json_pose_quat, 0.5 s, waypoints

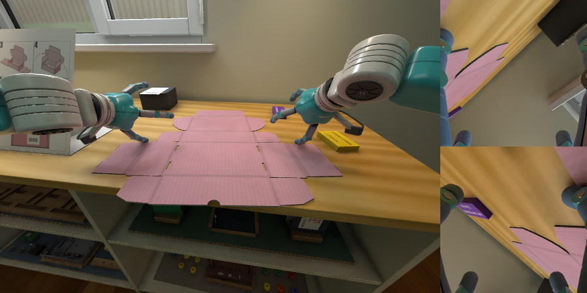R 589 -209 56, 76 5 -65, -6 100 0, 110, tips 0 -62 123, 60 0 124, 0 61 123, -61 0 123. L 583 200 75, 91 -18 -37, 20 98 0, 126, tips 0 73 123, 71 0 124, 0 -73 123, -73 0 123. Base. Head 0 31. Camera 168 0 223, 86 0 -52, 0 -100 0
{"right": {"position": [0.589, -0.209, 0.056], "rotation": [0.419, -0.028, 0.907, 0.012], "gripper": 0.110, "thumb": [0.000, -0.062, 0.123], "index": [0.060, 0.000, 0.124], "middle": [0.000, 0.061, 0.123], "ring": [-0.061, 0.000, 0.123]}, "left": {"position": [0.583, 0.200, 0.075], "rotation": [0.557, 0.084, 0.824, -0.055], "gripper": 0.126, "thumb": [0.000, 0.073, 0.123], "index": [0.071, 0.000, 0.124], "middle": [0.000, -0.073, 0.123], "ring": [-0.073, 0.000, 0.123]}, "base": [0.000, 0.000, 0.000], "head": [-0.002, 0.541]}

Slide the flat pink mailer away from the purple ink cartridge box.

{"right": {"position": [0.577, -0.206, 0.054], "rotation": [0.417, -0.028, 0.908, 0.012], "gripper": 0.109, "index": [0.073, 0.000, 0.120], "middle": [0.000, 0.062, 0.123], "ring": [-0.062, 0.000, 0.123]}, "left": {"position": [0.560, 0.204, 0.073], "rotation": [0.554, 0.083, 0.827, -0.055], "index": [0.085, 0.000, 0.117]}, "head": [0.000, 0.540]}
